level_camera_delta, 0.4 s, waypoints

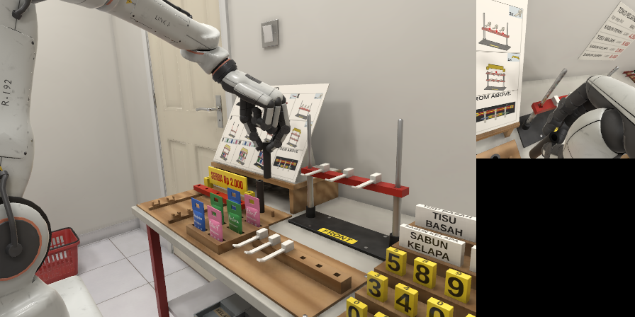R 60 162 856, 3 99 11, 97 -1 -23, 8, tips 21 50 176, 34 80 178, 9 79 178, -14 59 80, -31 59 72. Base. Camera 376, -1 22 97, 100 7 0

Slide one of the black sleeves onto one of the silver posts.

R529425454499500501492t502515495i497491497m500493497r500502499l501500500 B500500500
